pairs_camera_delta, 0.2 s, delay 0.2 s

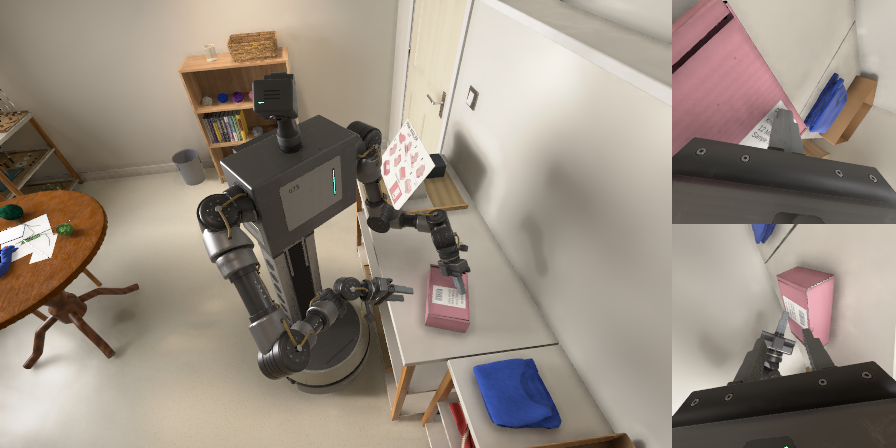R 229 235 1078, 93 16 32, -36 56 74, 50. L 456 242 1175, 36 93 11, 31 -1 -95, 0. Base. Camera 1127, -5 -69 -72

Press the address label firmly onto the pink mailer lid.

R: position x=+0 y=+0 z=+0 rotation rx=+0.1 ry=-0.1 rz=+0.1 | L: position x=-1 y=-59 z=-12 rotation rx=-8.7 ry=+3.7 rz=-3.0 | base forward=+0 left=+0 turn_left=+0.0
